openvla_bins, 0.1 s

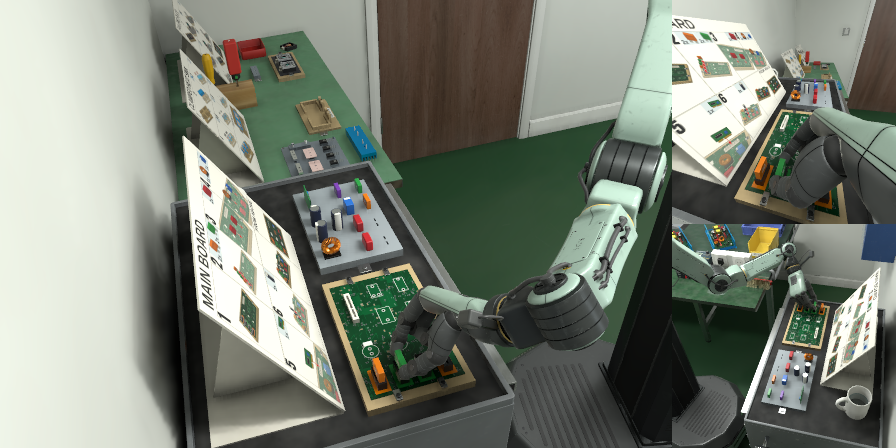R 98 193 839, -52 75 42, -22 -59 78, 11, tips 20 35 148, 21 77 149, 8 54 76, -14 51 67. Camera 710, -8 -79 -61

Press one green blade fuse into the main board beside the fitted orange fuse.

128 129 129 128 128 128 0 128 128 128 128 128 128 128 128 128 128 128 128
